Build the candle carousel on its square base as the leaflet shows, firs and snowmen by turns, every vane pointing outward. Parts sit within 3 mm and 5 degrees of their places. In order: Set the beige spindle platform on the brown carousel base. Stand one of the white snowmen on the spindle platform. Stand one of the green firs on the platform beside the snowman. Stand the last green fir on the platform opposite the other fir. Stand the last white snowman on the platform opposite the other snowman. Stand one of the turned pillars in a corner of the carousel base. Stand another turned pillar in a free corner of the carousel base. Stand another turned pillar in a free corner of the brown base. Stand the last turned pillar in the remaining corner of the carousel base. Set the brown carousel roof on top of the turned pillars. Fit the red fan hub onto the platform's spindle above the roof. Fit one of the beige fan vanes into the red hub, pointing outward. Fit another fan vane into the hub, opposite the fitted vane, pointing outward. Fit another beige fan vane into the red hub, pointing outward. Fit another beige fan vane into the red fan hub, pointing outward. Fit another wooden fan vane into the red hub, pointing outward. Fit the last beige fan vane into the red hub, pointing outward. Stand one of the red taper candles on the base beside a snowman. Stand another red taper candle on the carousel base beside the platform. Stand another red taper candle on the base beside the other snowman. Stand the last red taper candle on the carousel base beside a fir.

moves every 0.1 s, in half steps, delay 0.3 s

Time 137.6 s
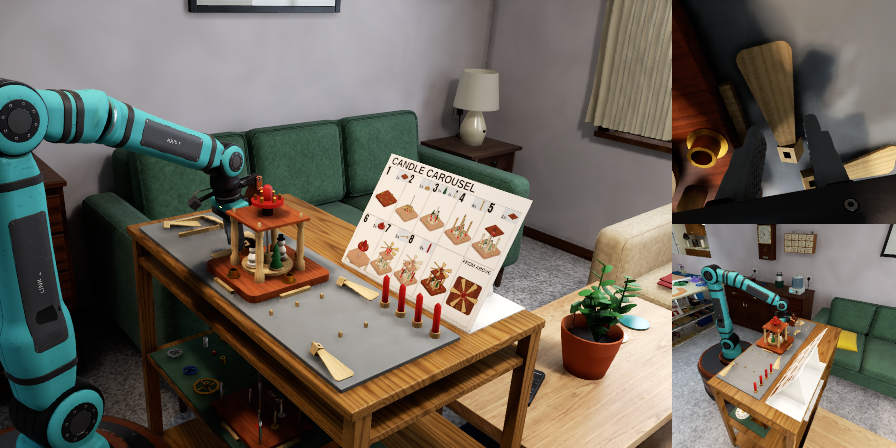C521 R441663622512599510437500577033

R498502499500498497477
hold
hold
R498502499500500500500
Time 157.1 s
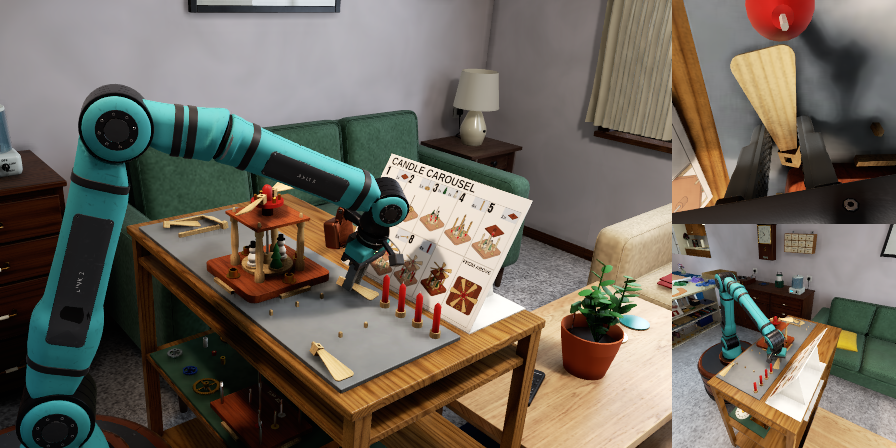C521 R513665577474595520442501419023

R480398500512508482500
R466380497519514469500
R453372497525520457500
R439372499524526459500
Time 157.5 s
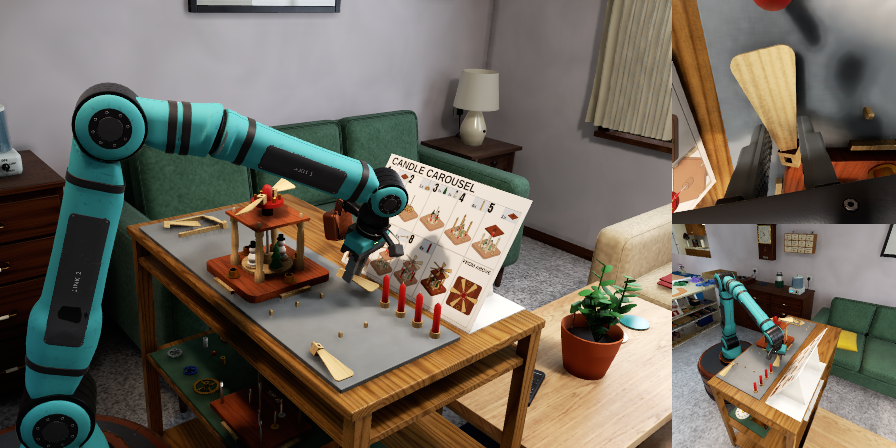C521 R512658577476595521441503419023

R426378501519528466500
R413388507513524478500
R402396512509518483500
R393402517506514486500
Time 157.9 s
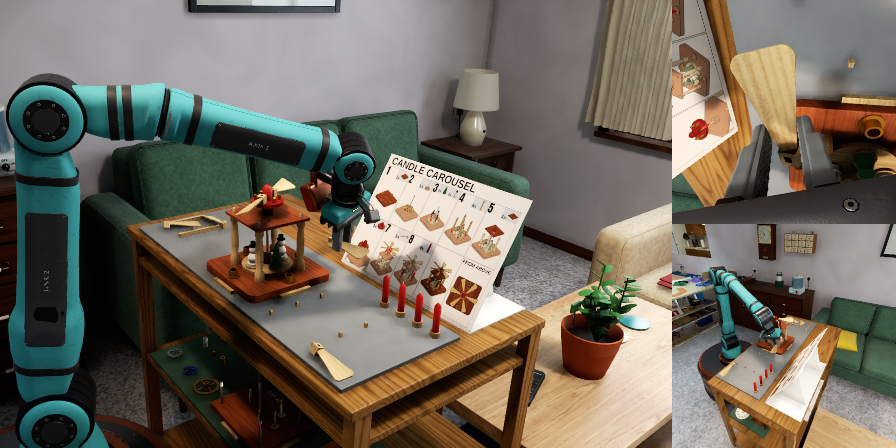C521 R505637577499594534435525428023

R390404519507512487500
R390410518507510487500
R396422517505510488500
R419462514505506491500
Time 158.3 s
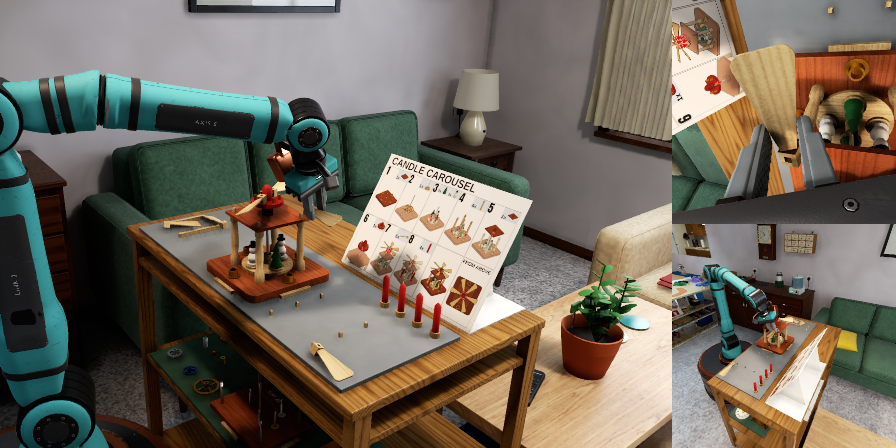C521 R490620579512592538431535437023

R445500508
R473522504503502497500
R489522501
hold
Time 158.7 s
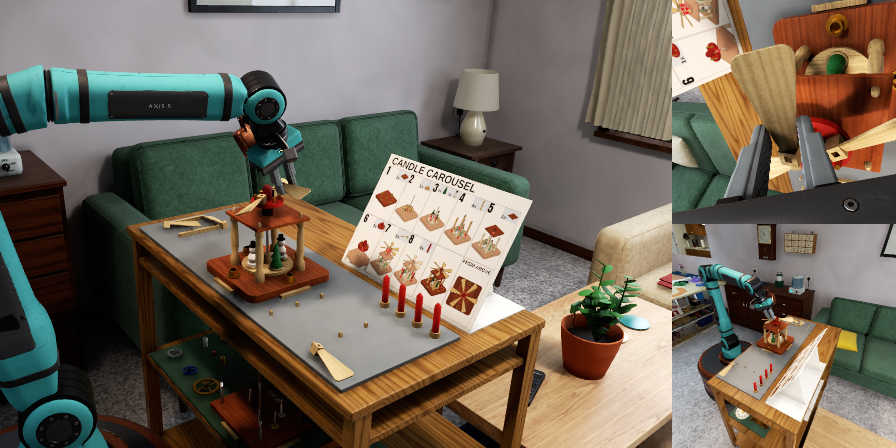C521 R474609581520590539430541442023

R498506499
hold
R498502499
hold
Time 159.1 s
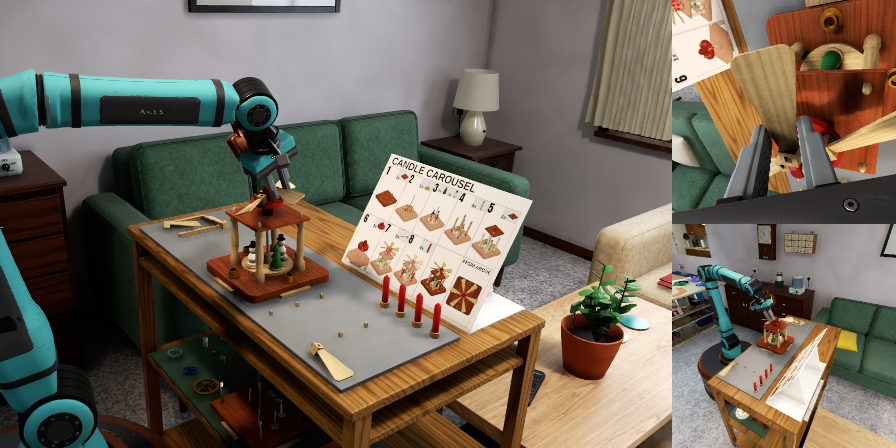C521 R472612582521589540430542442023

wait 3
R500502497
hold
hold
R498500499
hold
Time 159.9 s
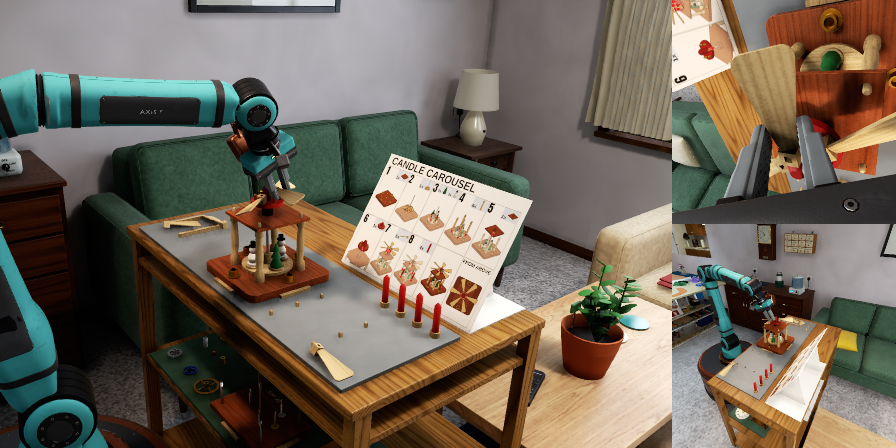C521 R472612582521589540430542442023

hold
R498506499
R498512499501500498500
R498516499
R497518497
R497522497
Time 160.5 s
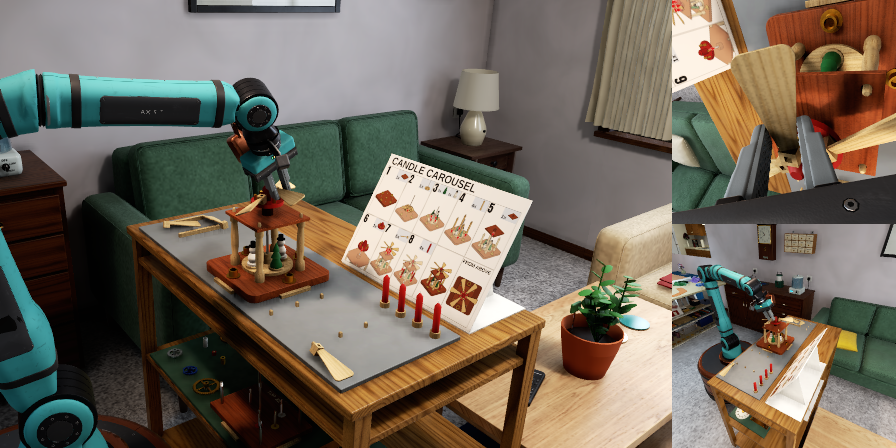C521 R472613582521589540430542442023

R498524499
R498520499
hold
hold
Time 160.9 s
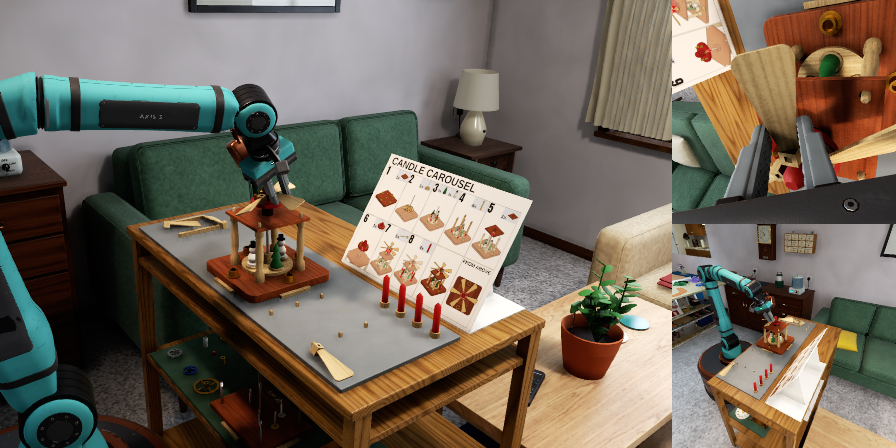C521 R472616581521589540430543443023

hold
hold
hold
R497500500500500500511
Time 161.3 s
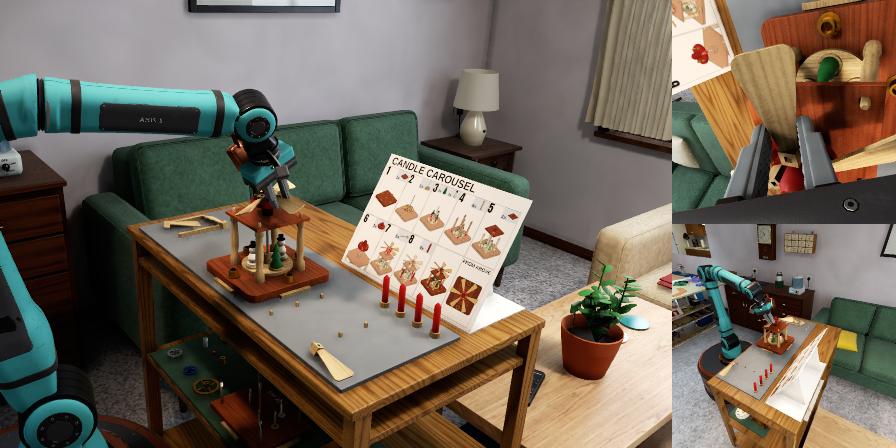C521 R472617581522589540430543443023

hold
hold
R498502499
hold
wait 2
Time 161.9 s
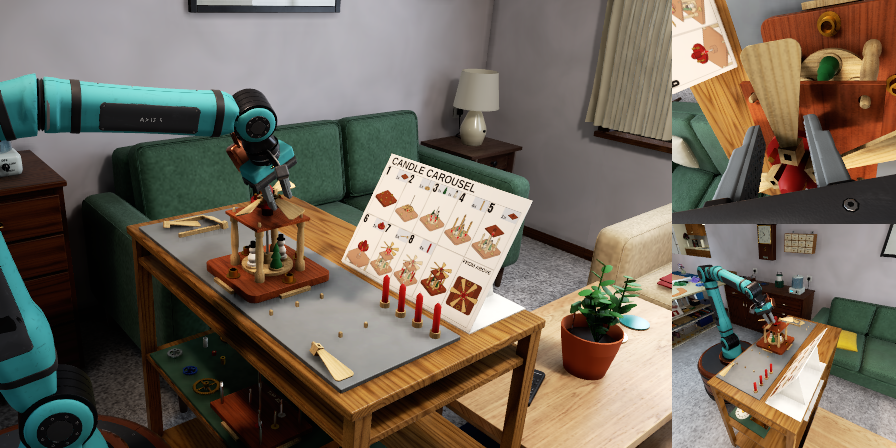C521 R472617582521589540430543442034

R495484491
R489468488
R474448494499502502500
R458442510496502502500
R440456544489500504500
R431480575482500506500
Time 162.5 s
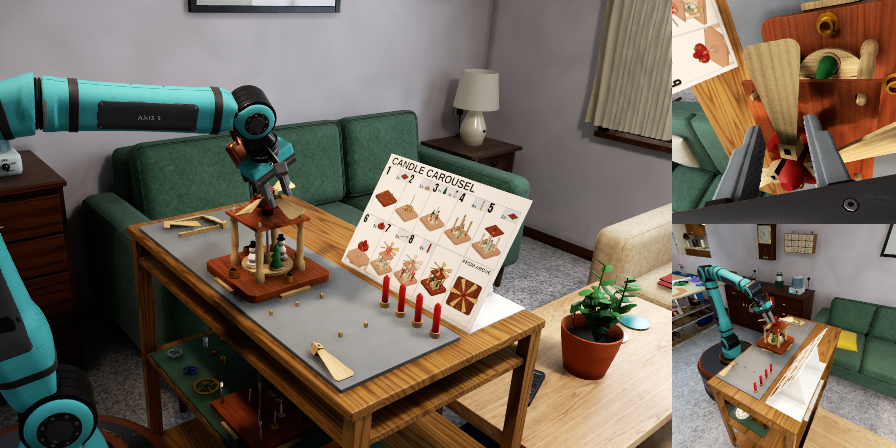C521 R471615580521589540430543443034

R426506600471500510500
R429526607460500516494
R434546606448502521500
R441558602438502526500
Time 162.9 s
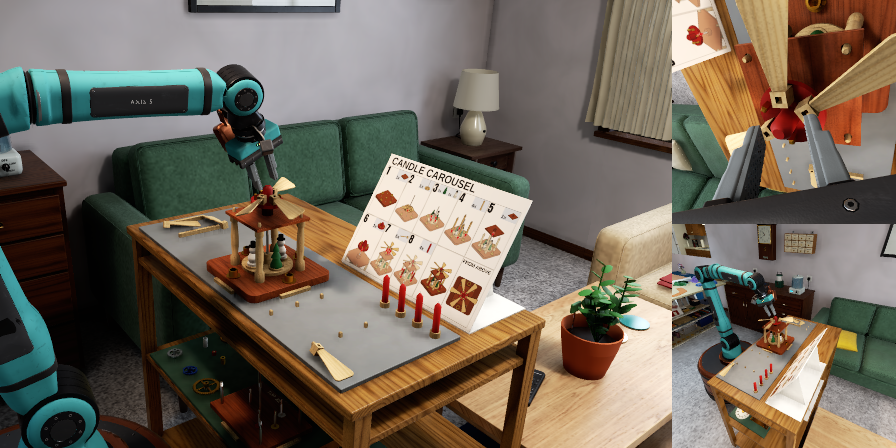C521 R462608588520592534429538440034

R444566603435502525500
R447566602438502525500
R447564605445502523500
R448560607452502521500
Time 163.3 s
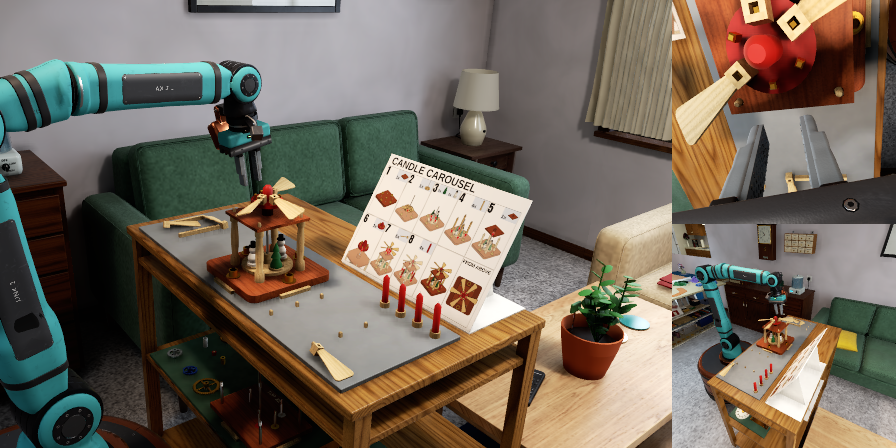C521 R452615605509599507426511434028

R449562610461500517500
R449562612470500514500
R451564613478500510500
R452564612485500508500
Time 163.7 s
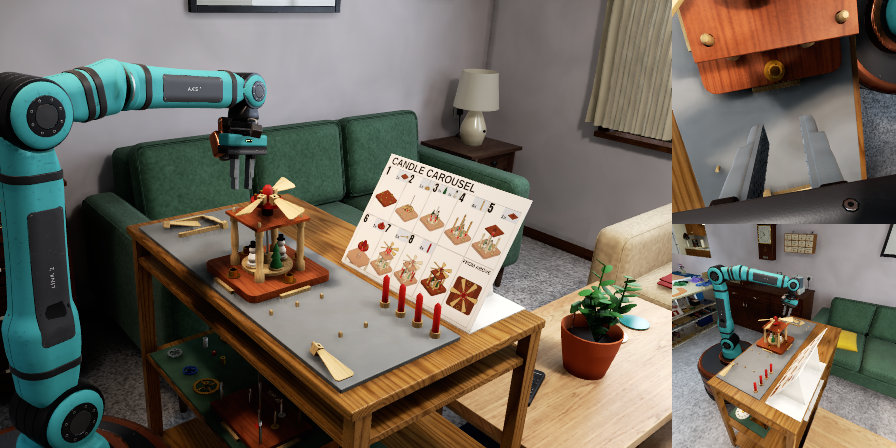C521 R444625622497597476425482436028

R454566613491500505500
R455566613495500503500
R455568613496500502500
R454568612
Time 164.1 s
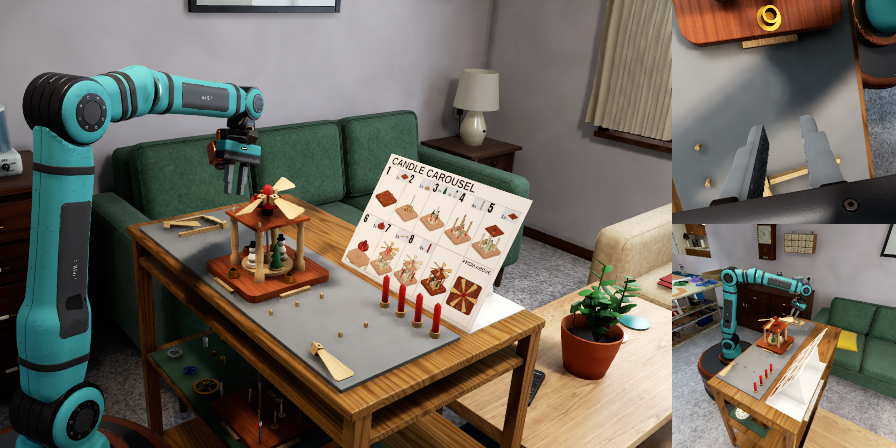C521 R436635640492593464427470439028

R457572602
R460572586
R471568554
R481558523
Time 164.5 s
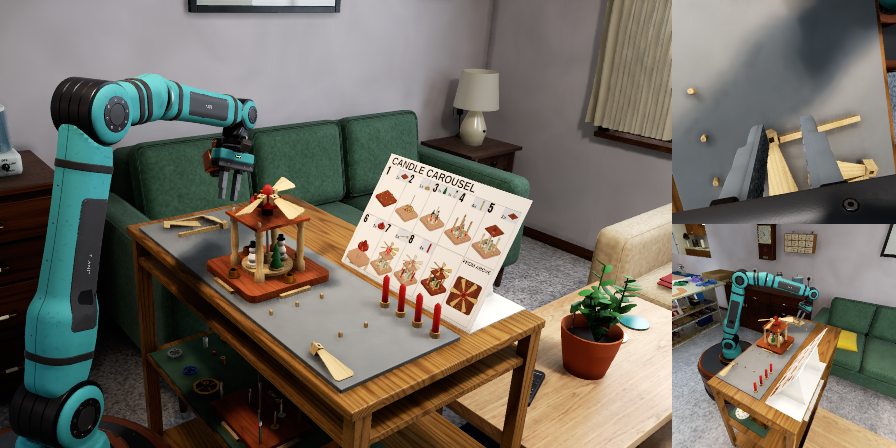C521 R429645659491592461427467440028

R490540502
hold
R498510496
hold
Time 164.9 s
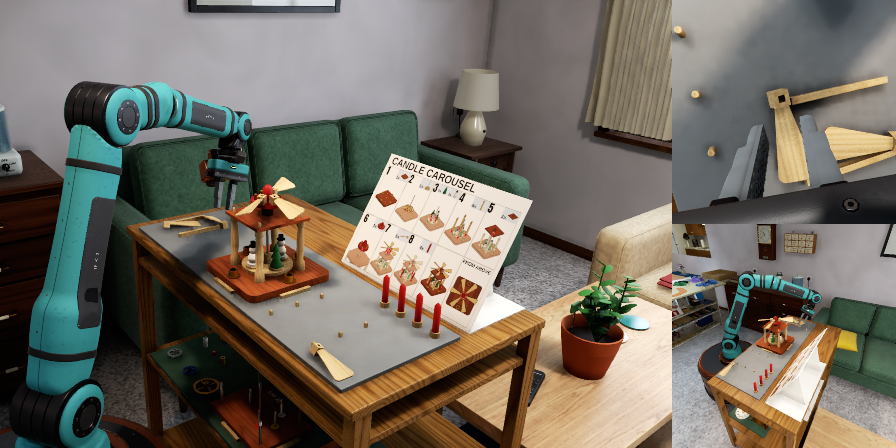C521 R424656668491592461427467440028

hold
hold
hold
hold
hold
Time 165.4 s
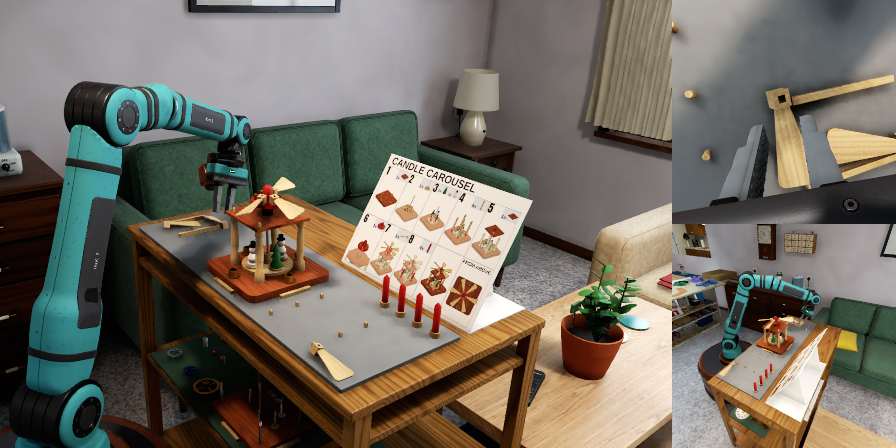C521 R424658668491592461427467440028

R501500496
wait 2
R499514492500502500500
R499526486
R497536482
R497534482501500498500
hold
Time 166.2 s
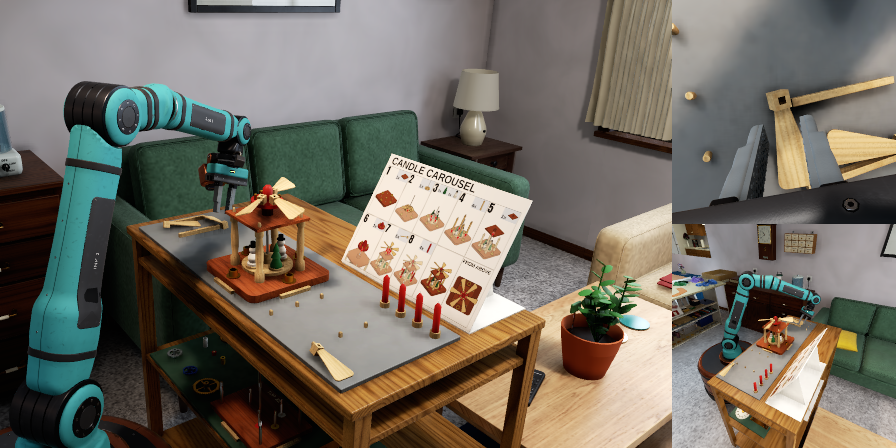C521 R424658668491592461427467440028

hold
hold
R500502497500500500480
hold
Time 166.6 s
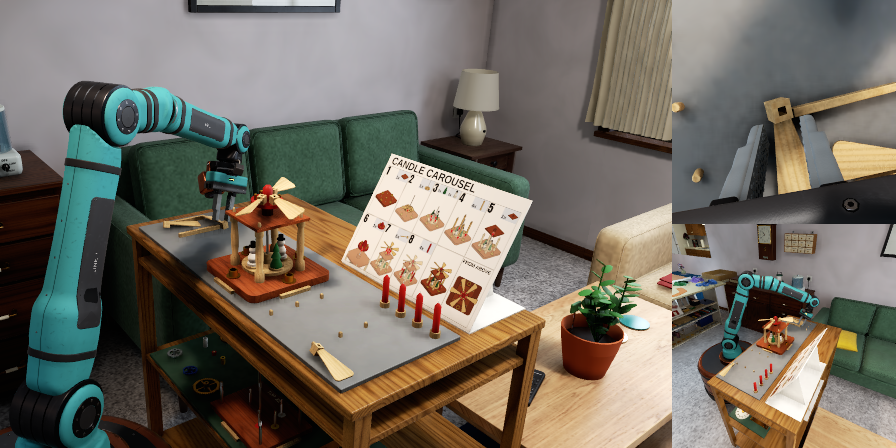C521 R424663665491592461427468440028

hold
hold
hold
hold
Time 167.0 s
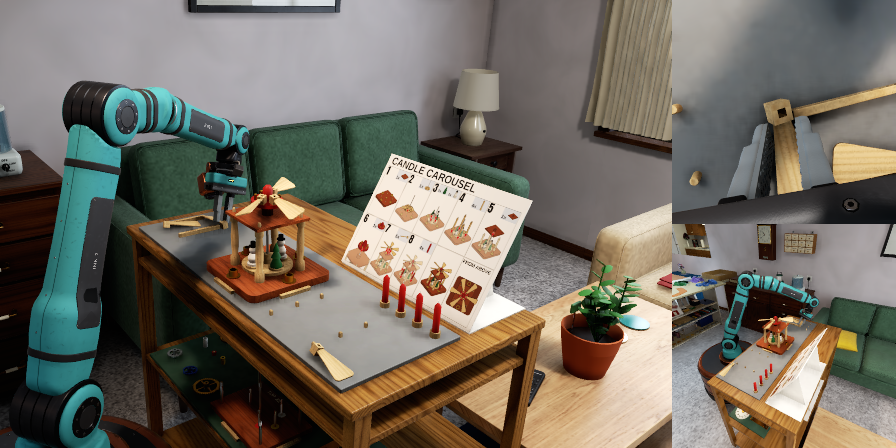C521 R424664665491592462427468440020

R500484497
R501464496
R505436484500494500500
R513416465502488501500
R524412437500476503500
R533416412502468504500
R539424395500462506500
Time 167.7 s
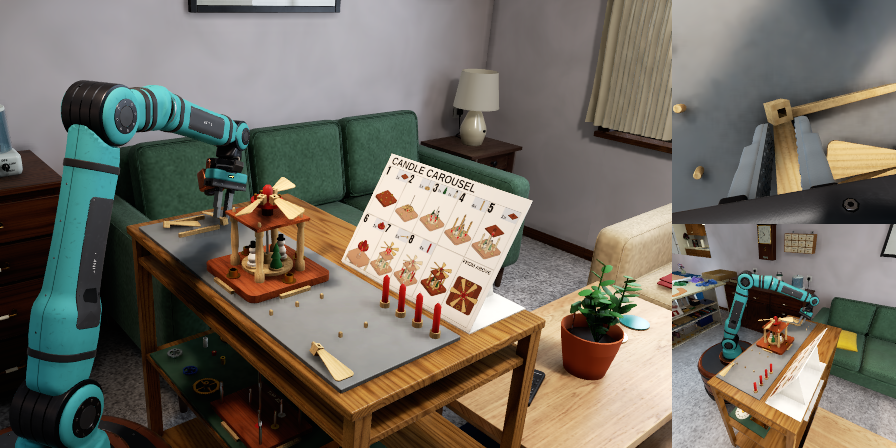C521 R424659665491592461427468440020

R543426387500458506500
R541428386498456504500
R543428386500456503500
R542428387499456503500
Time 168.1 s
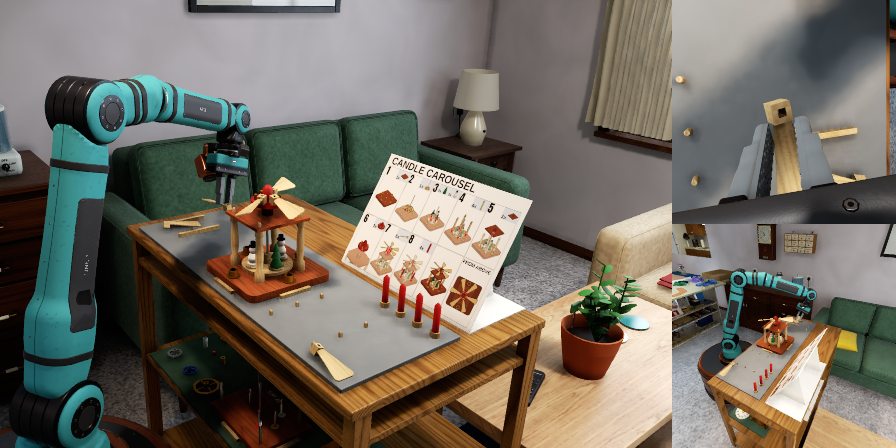C521 R428646653495592461438467429020

R544428386499458505500
R543428386498458505500
R543428388497458503500
R542428387497456503500
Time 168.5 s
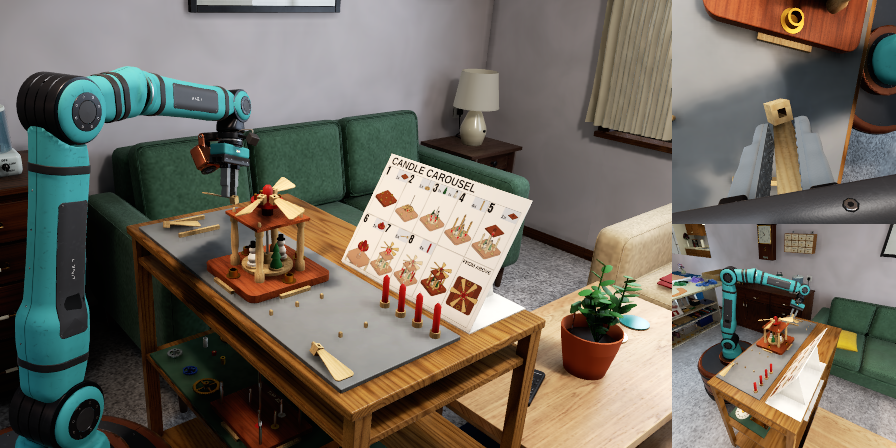C521 R435634635503592461458466416020

R544428387497456503500
R544428387497456505500
R543430388497458505500
R540436390496458502500
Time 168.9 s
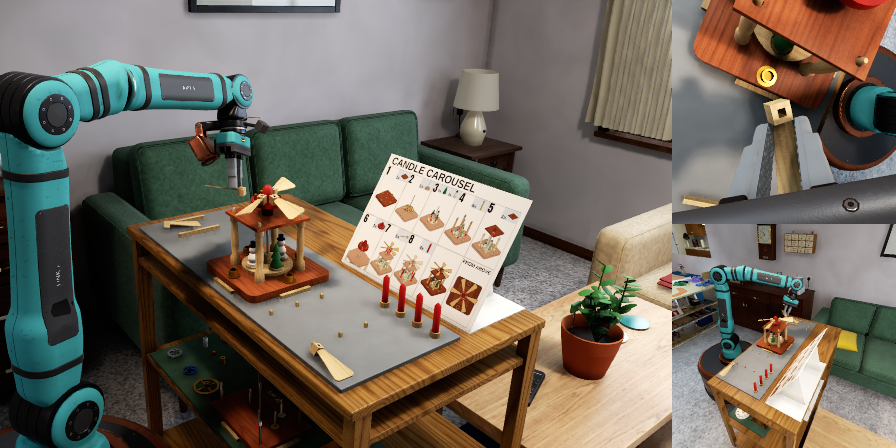C521 R442622617509592462479464409020

R537448399496462502500
R528480423498470502500
R518510451498482502500
R509526477
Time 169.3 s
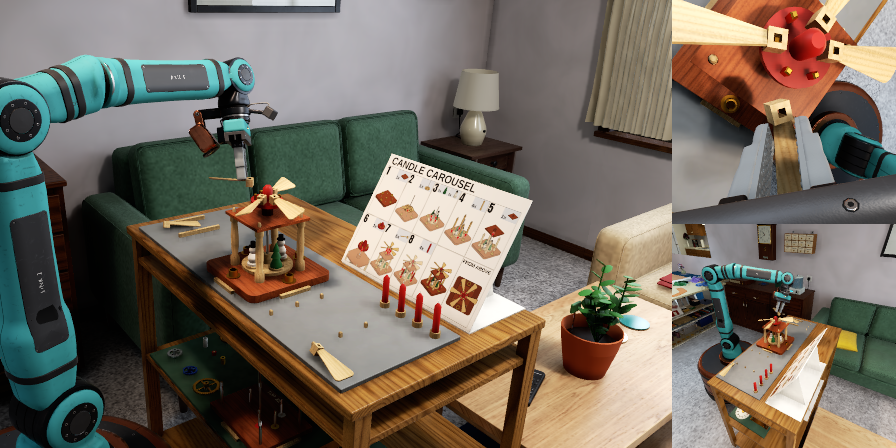C521 R449611600515592464503463407020

R503522492
R500512498500498498500
hold
hold
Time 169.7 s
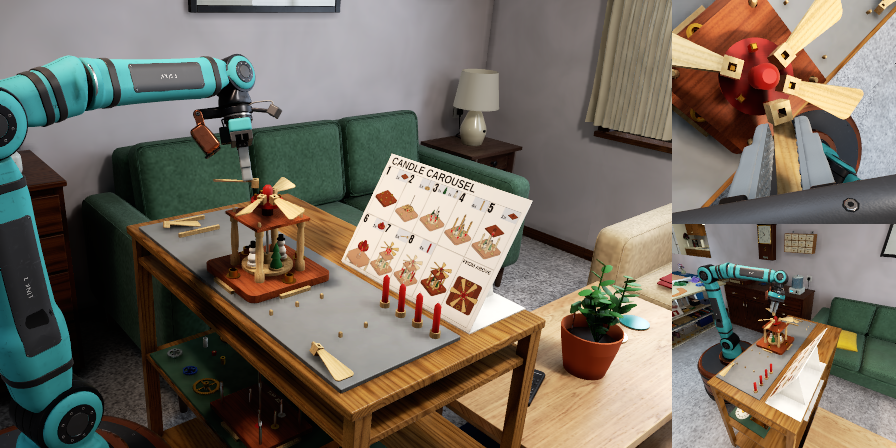C521 R453609589519592465516462409020

hold
R498502498
hold
hold
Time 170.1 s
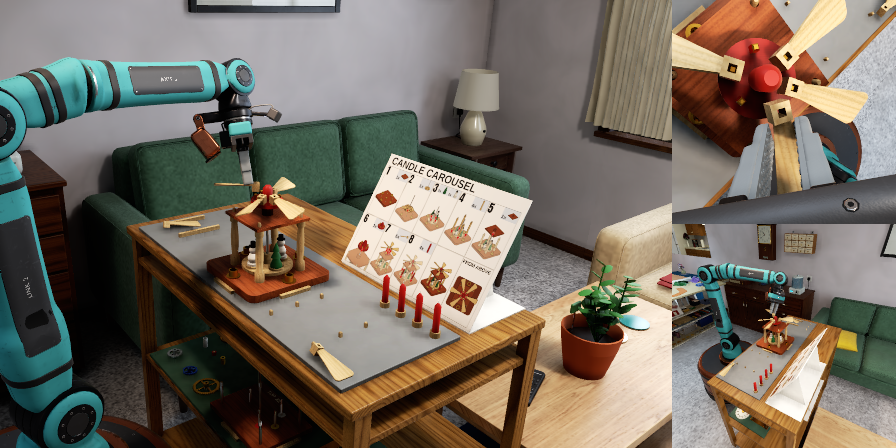C521 R453611589520592465516462409020

R496502499
hold
hold
R498502498
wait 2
R500506498
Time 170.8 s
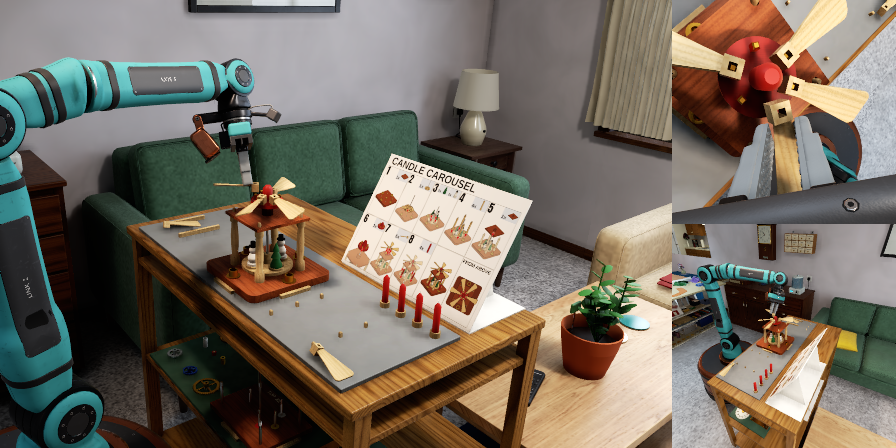C521 R453611589520592465516462409020

R500512498
R500516498
R498518498
R498522500
R498524500
R498520500
